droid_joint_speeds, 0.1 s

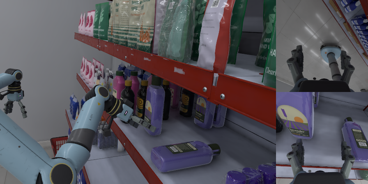R joints 14 41 110 -2 -86 38, 524 -557 1185, 56 -63 -55, -64 -74 20, 104. L joints 49 0 55 0 -104 0, 614 241 1033, 0 0 -100, 0 -100 0, 104. Torso joints 617. Camera -275 -827 1546, 90 35 -26, 38 -92 7

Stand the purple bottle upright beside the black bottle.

[0.07, 0.53, -0.42, 0.62, -0.09, 0.04, 0.00, 0.00, 0.00, 0.00, 0.00, 0.00, 0.00, 0.00, 0.000]
